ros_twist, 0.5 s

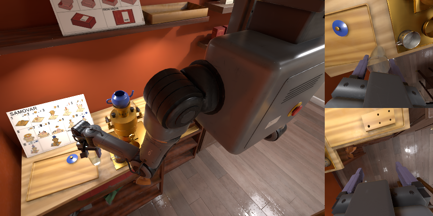R 367 -270 1028, 16 -1 -99, -7 -100 0, 94. L 427 462 927, 0 0 -100, -51 -86 0, 58. Base. Camera -185 415 1732, 63 -40 -67, -51 -86 3

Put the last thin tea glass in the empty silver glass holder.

right_twist: {linear: {x: 0.000, y: 0.000, z: 0.000}, angular: {x: 0.00, y: 0.00, z: 0.00}}
right_gripper: {position: 0.094}
left_twist: {linear: {x: -0.010, y: -0.208, z: 0.019}, angular: {x: 0.01, y: 0.00, z: -0.02}}
left_gripper: {position: 0.055}
cmd_vel: {linear: {x: 0.000, y: 0.000}, angular: {z: 0.000}}
